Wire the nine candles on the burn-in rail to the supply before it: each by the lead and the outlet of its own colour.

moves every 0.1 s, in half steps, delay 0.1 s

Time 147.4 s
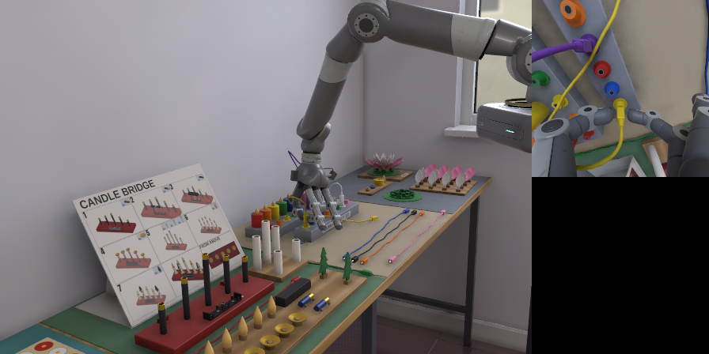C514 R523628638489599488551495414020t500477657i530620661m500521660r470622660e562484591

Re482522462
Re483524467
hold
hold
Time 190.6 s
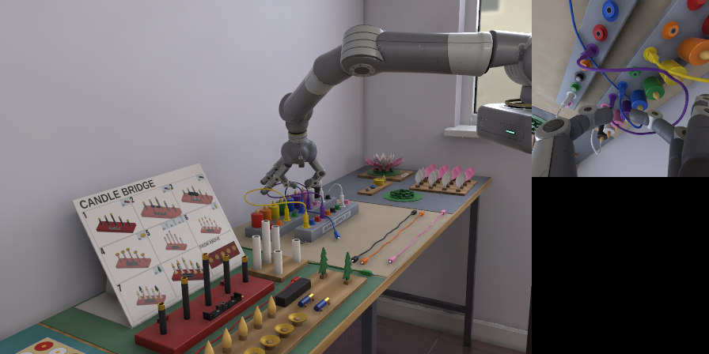C514 R523610678509596528400508505022t500477658i530621660m500523661r470623658e554504576

R502426498482504460500i500503497e519508570
R503414494484504463500e525500577
R506398491488502474500
R509384485i500503497
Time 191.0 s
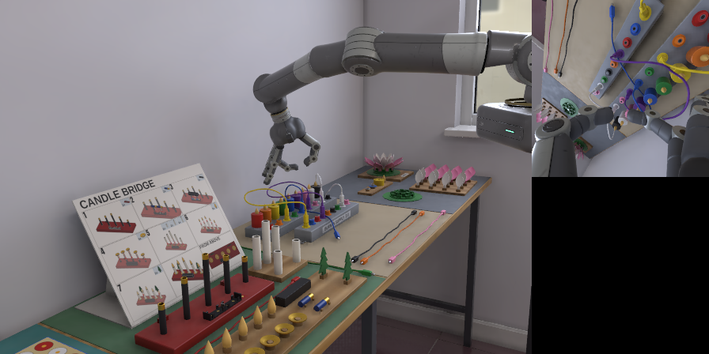C514 R524592677537592516407536505020t500478658i530620661m500520660r470623658e558505590

R514406468496496501500
R520450453495486507500
R525478447492480511500i500503497
R527488446492478513500
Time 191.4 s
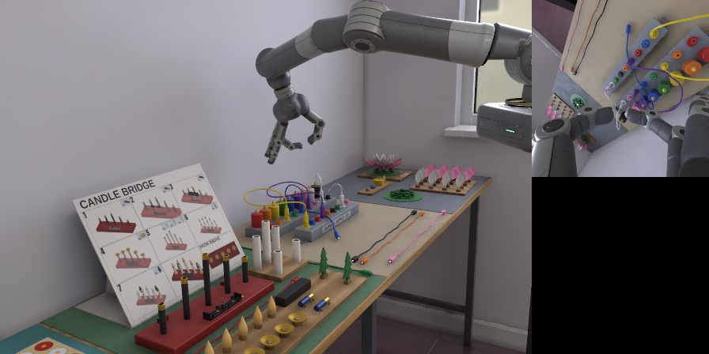C514 R527576670533593515406534497019t500478658i530619662m500520660r470623658e558491582

R535508437487474514500i500503497
R539530425485466516500i500503497
R537552425481462517500i500503497
R536574431477458516500
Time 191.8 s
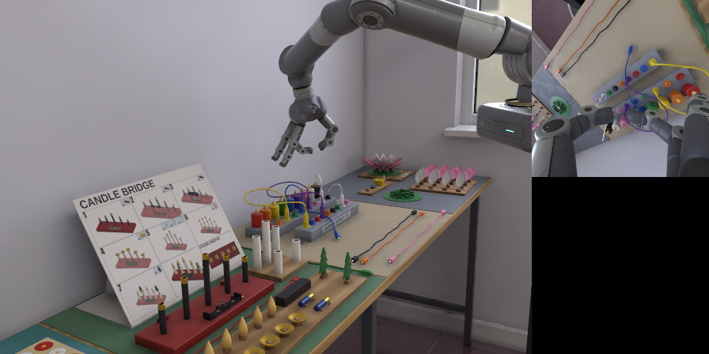C514 R534580655518598512406521472019t500478658i530617664m500520660r470623658e559477565

R535592439479458515500
R529602446486464512500
R524596451492470511500
R521582459494474509500i500506495
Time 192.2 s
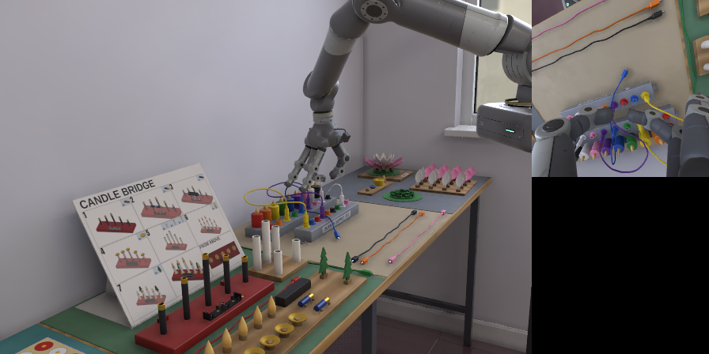C514 R541601642506600502417506444019t500478658i530616665m500520660r470623658e561474563

R517562472495480505500
R511542484497486504500
R504522490i500505496
R501506494i500505496
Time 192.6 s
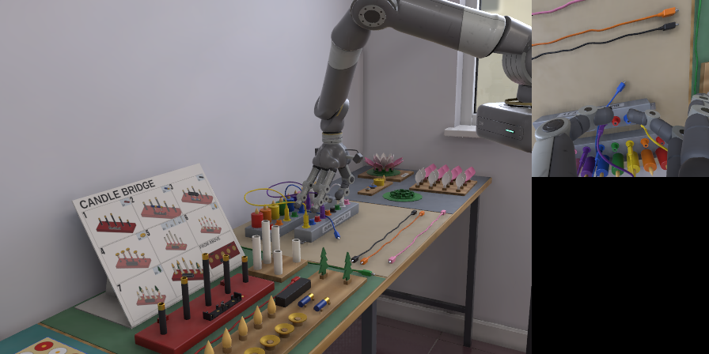C514 R544613636501600500425501433019t500478658i530618663m500520660r470623658e559477565

R502500498498500500500i500505496
Ri500504496
R500500502500500500500i500503497
hold
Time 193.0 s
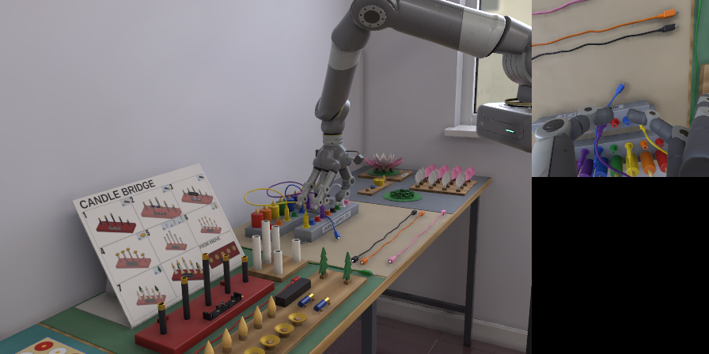C514 R544613636501600499426501433019t500478658i530623659m500520660r470623658e559477565

R500502498
R502514498
R503532496
R505556493500502502500
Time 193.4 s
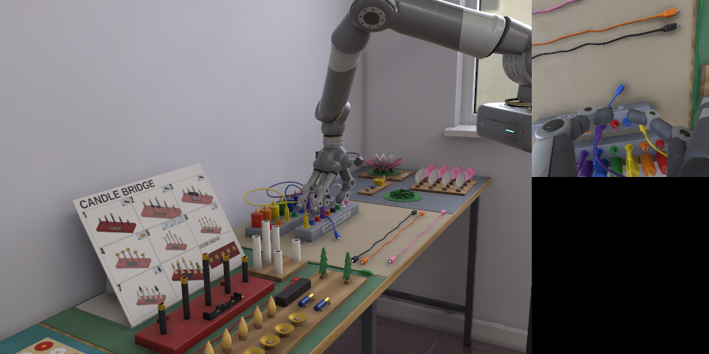C514 R545615635501600500426501433019t500478658i530625657m500520660r470623658e559478565

R506572491
R505568495
R503558496
R502544498
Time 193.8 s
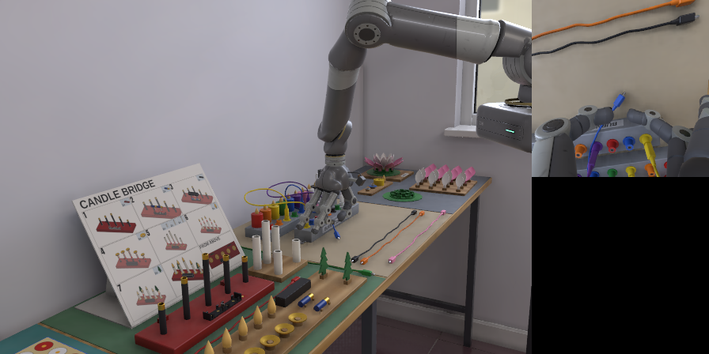C514 R546630634501600499425500434019t500478658i530625657m500520660r470623658e556487568

R502528498
R500514498
R500504500
hold
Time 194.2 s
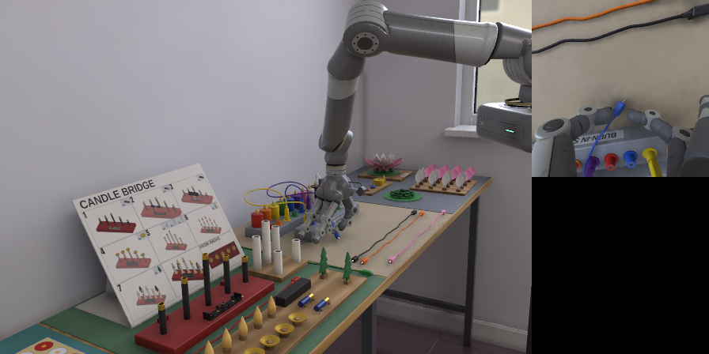C514 R546636634501600499425500434019t500478658i530625657m500520660r470623658e555492570

hold
hold
R500506498499504504500t500496500m500504500
R500514498497506506500
R502520500
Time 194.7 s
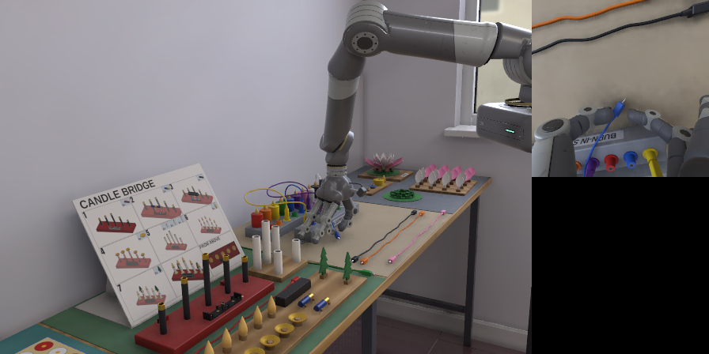C514 R546637633499600499424498435022t500476658i530625657m500522660r470623658e555492571

R502522500
R500520500
R500514500500500502500
R500506500
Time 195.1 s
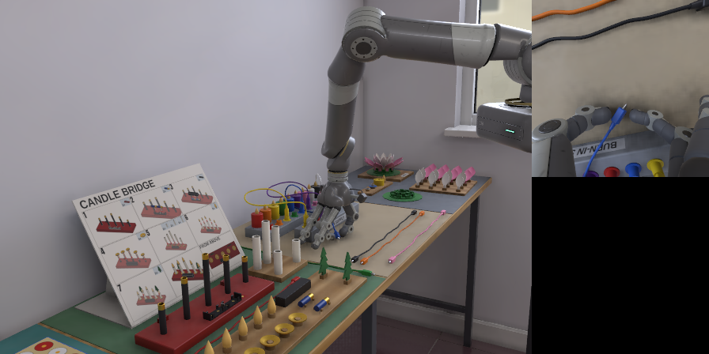C514 R546641633498600498423497436027t500474658i530625657m500524660r470623658e555495573

hold
hold
Rt500507500m500495500
hold
Rm500495500
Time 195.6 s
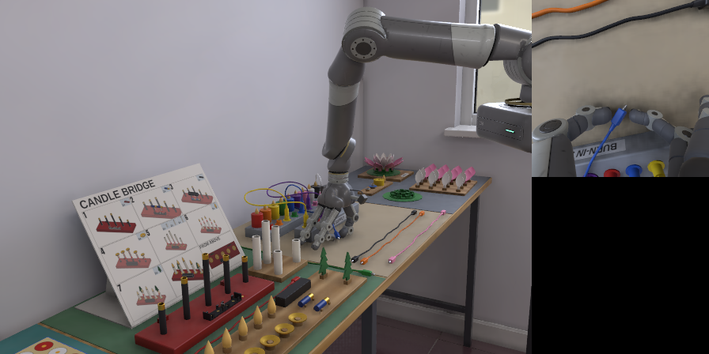C514 R546641633497600498423497436023t500476658i530625657m500522660r470623658e555495574

Rm500495500
Rt500502500m500495500
Rt500502500m500495500
Rt500499499m500499499r500501499
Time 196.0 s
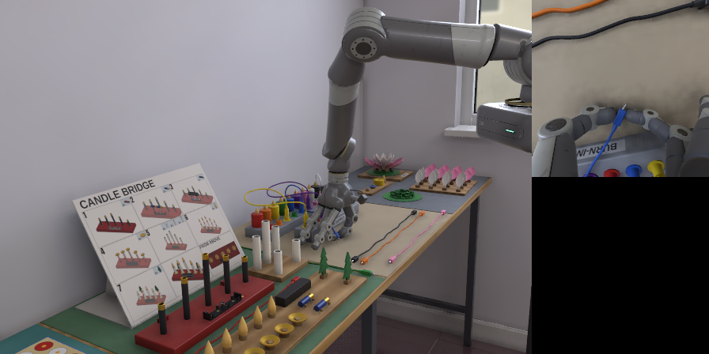C514 R546641633497600498423497436013t500480658i530625657m500517660r470623658e555495574

Rt500500498i500496503m500497497r500499501
Rt500502498i500493506m500495496r500495504
Rt500503498i500493506m500494497r500491507
Rt500504499i500492506r500491507
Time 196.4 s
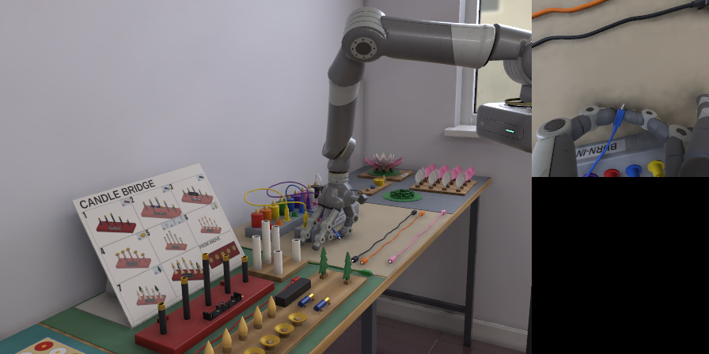C514 R546641633497600498423497436011t500481657i530620661m500515658r470620661e555495574

Rt500504499i500492506r500492506
Ri500492506m500495499r500492505
Rt500504499i500492505r500492505
Ri500492505m500494498r500492505
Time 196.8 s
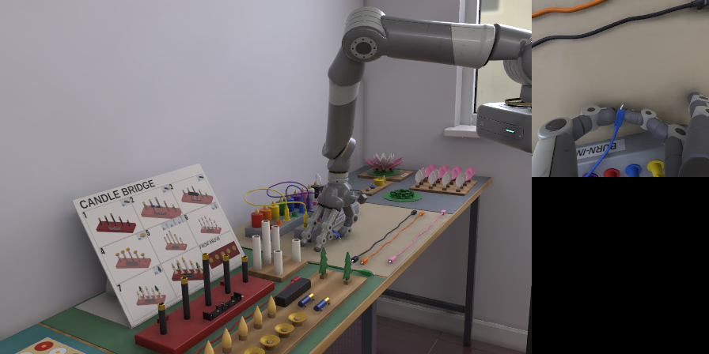C514 R546641633497600498423496436009t500482657i530612667m500514659r470612667e555495574

Rt500504499i500492505r500492505
Ri500492505m500493497r500492505
Ri500492505r500492505
hold
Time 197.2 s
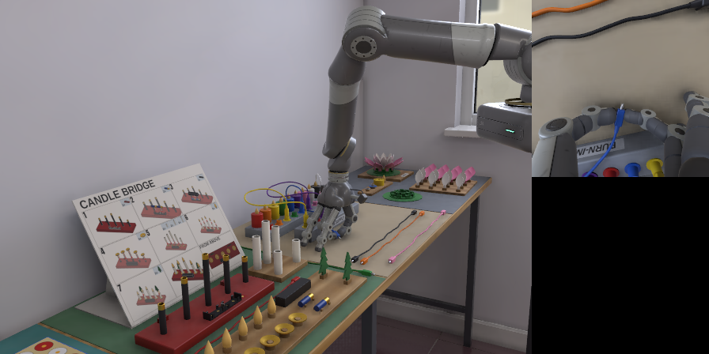C514 R545641633496600497424495436008t500483657i530608670m500514660r470608670e555494574

R504502501t500502499i500497502m500496498r500497502
R504498501503500496500t500500499i500501499m500500499r500501499
R502498500t500498500m500502500
R500502500t500498500m500502500
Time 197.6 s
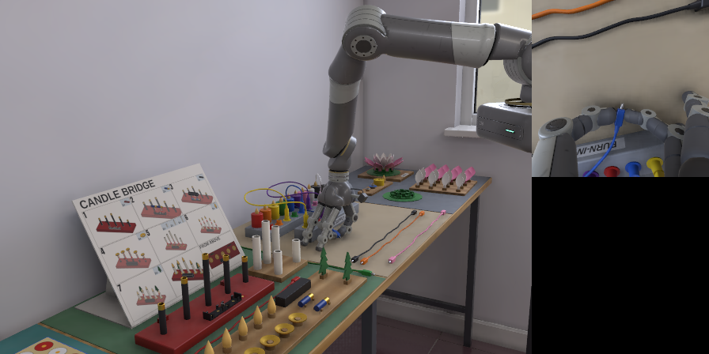C514 R546640633497600497423496436010t500482657i530607670m500515660r470607670e556494574

hold
hold
R500502500
hold
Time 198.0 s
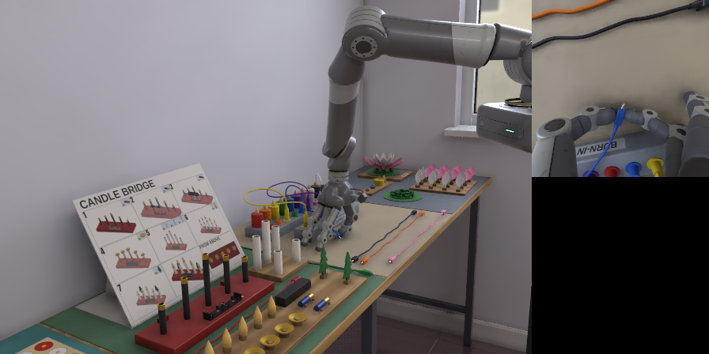C514 R546641633497600498423496436013t500480657i530608669m500517660r470608669e555494574

hold
R495504505t500505501i500516488m500495500r500516488
R492508511
R494506509t500500501m500499500
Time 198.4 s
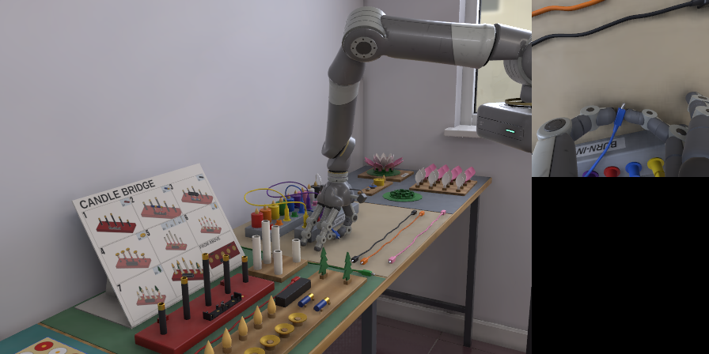C514 R545641634497600498424496436011t500482658i530615664m500516660r470616664e555495574

Rt500500499i500504497m500497497r500504497
R498502502t500502498i500495504m500494496r500495504
Rt500504498i500493506m500492495r500493506
R500496502i500492506r500493506
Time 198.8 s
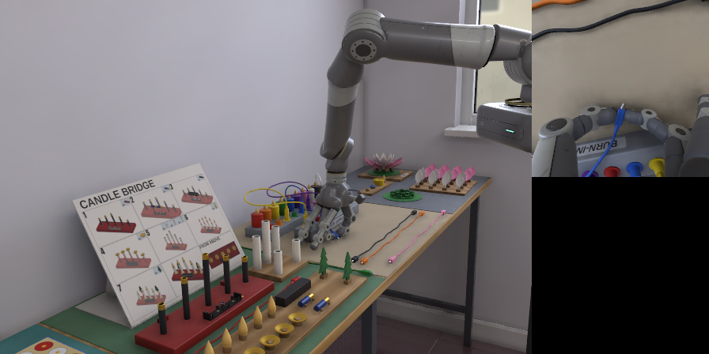C514 R545642635498600498423497436009t500482657i530621660m500515660r470621660e555496575

R500490500i500492506m500493497r500492506
R500474500496498501500i500492506r500492506
R498460500492498501500i500492505r500492506
R494446497486498500500t500504499i500492505r500492505
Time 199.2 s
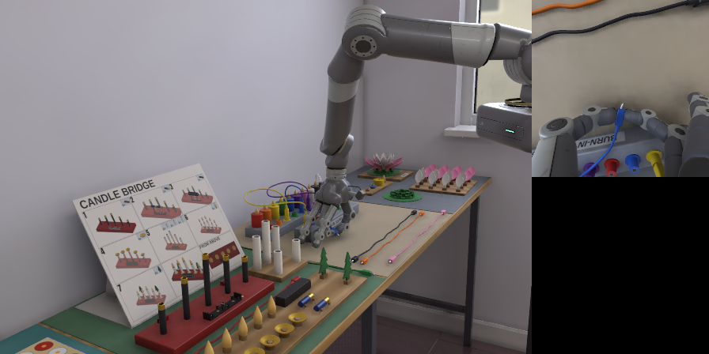C514 R544638635497600496424495435008t500483657i530612667m500514660r470612667e556494575

R483438491482496501500i500492505
R461450477478494500500i500492505m500493496r500498501
R441472466478494500500t500504498i500492505m500492496r500496502
R439496467482496501500i500494503r500495503
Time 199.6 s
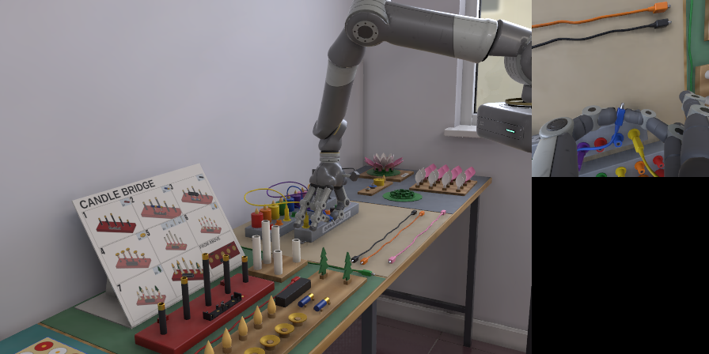C514 R538626631497598482426486434008t500483657i530602673m500514660r470606671e558486578

R449512477486496502500
R469522489
R486524498i500498501r500498501
R496516499
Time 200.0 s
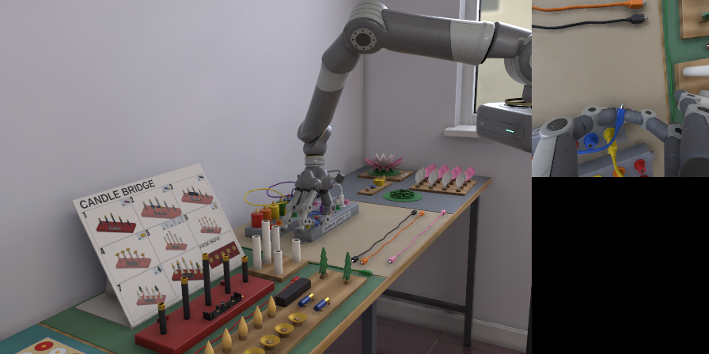C514 R529629627497596474428480434008t500483657i530597675m500514660r470601674e558490582

hold
hold
hold
hold
R498510500494498497500
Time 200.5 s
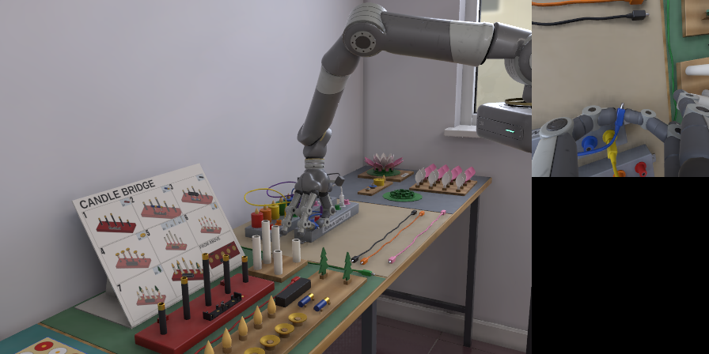C514 R529631627497596474428480434008t500483657i530596676m500514660r470600675e558492582

R500520500491498492500
R500526502491498490500
R500526500491496490500
R500524498491496492500
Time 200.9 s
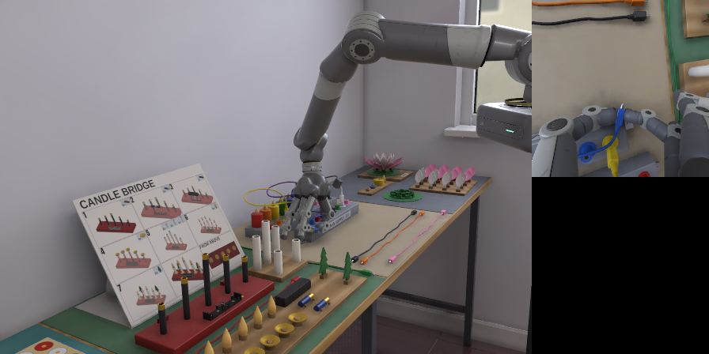C514 R529634627501595469428480434008t500483657i530596676m500514660r470600675e557497586

R500522500491498494500
hold
R500504500
hold
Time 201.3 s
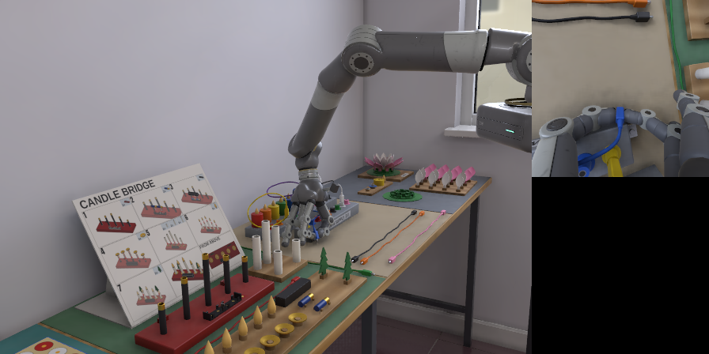C514 R529638626507593464428479434007t500483657i530596676m500514659r470600675e558504590

hold
hold
hold
hold
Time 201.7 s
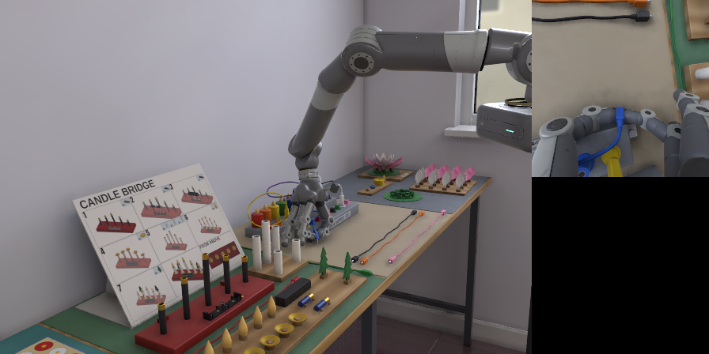C514 R529638626506593464428479434007t500483657i530596676m500514659r470600675e558504590

hold
hold
hold
hold
hold
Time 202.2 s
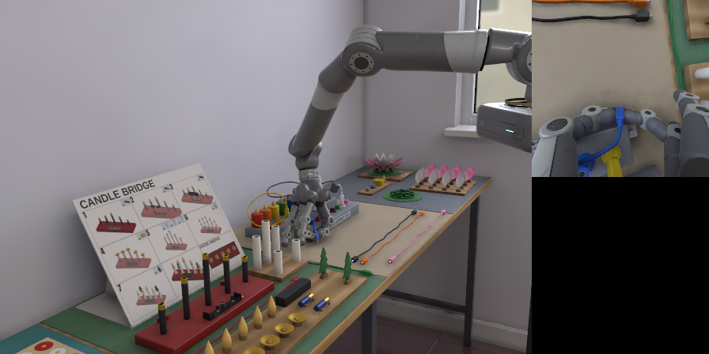C514 R529638626506593464428479434007t500483657i530596676m500514659r470600675e558504590

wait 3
R500496500t500509495i500504498m500486492r500502499
R503482496500500498500t500516491i500505497m500476484r500502498
R507462493505500495500t500520488i500502498m500471479r500501499
R508436491518500487500i500499500m500471479r500499500
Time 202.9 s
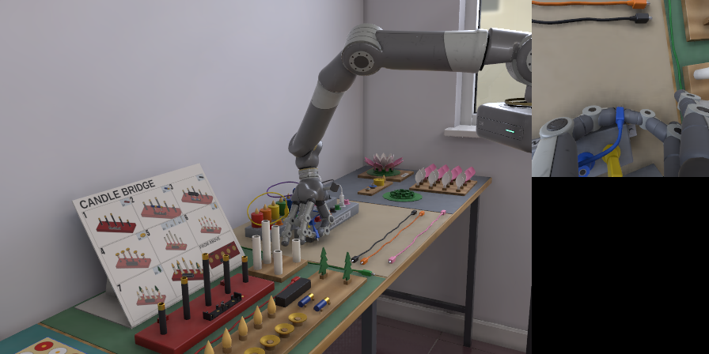C514 R529637626507593464428479434006t500484657i530598675m500513659r470601674e558503589

R506414491532500477500i500497502m500470479r500496502
R503408492545500471500i500497502r500495502e491444375
R501410496554498471500r500495502
R498412502548484480500i500498501
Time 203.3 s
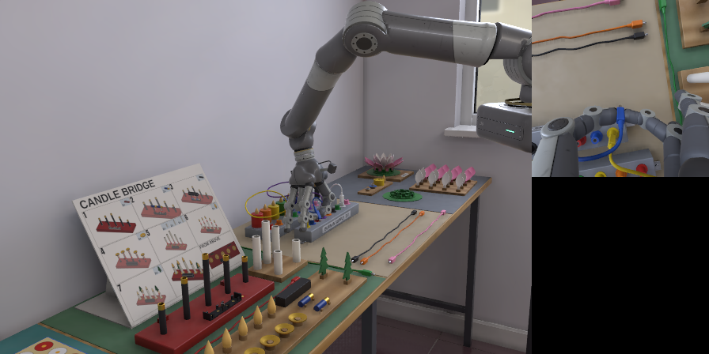C514 R531620625520597485426505432005t500485657i530597675m500513659r470598675e556490570

R495420505536468492500
R496436511519454505500
R497450516505444517500
R497460518497442520500
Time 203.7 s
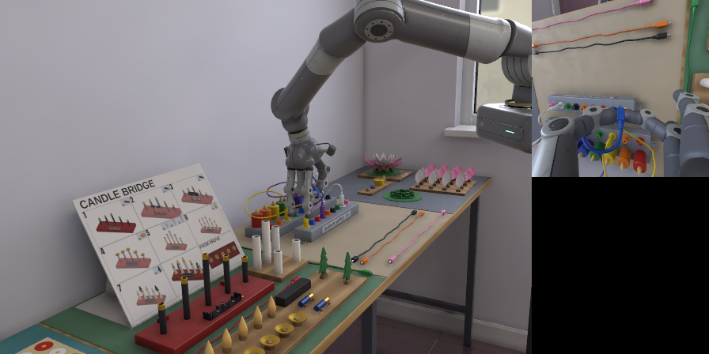C514 R530603627524596516443528423005t500485657i530595676m500513659r470595676e558482547

R497466518493442519500e532416536
R497472520489444518500
R498480524487444516500
R497488530485444516500
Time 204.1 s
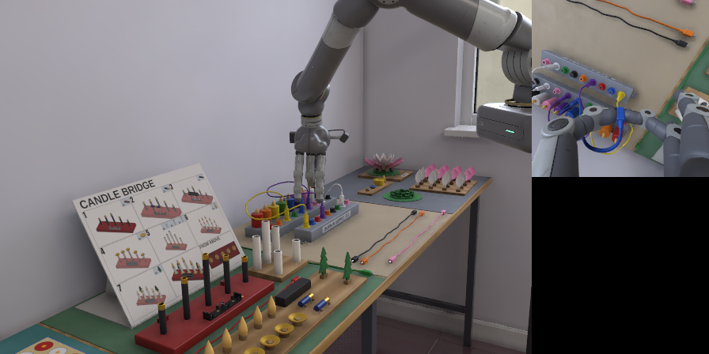C514 R529595631501599517478517404005t500485657i530595676m500513659r470595676e565464553

R494498534483444515500
R497506540481442515500
R497514540480440513500
R498522538476438512500
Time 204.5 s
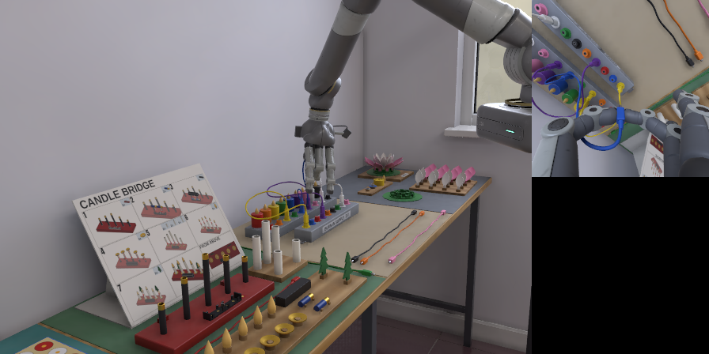C514 R528595638486599502520505402005t500485657i530595676m500513659r470595676e571457575

R499548530480452509500
R498582522
R498596510498496502500
R500588502
